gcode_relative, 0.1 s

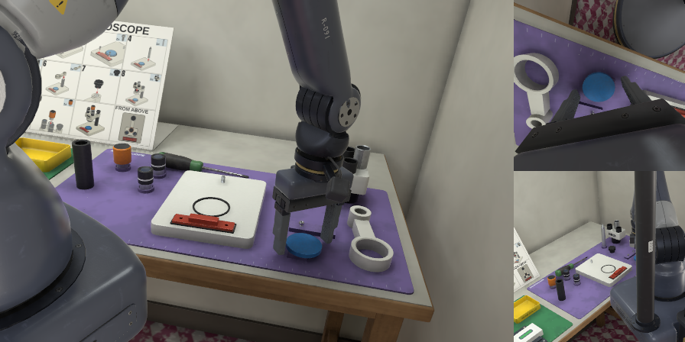R 455 -130 806, 0 0 -100, -86 50 1, 80. Base. Camera -58 -331 1177, 78 46 -43, 54 -84 9

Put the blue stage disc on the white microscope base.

G91 G1 X0.0 Y0.0 Z0.0 A0.0 B0.0 C0.0 S48.1
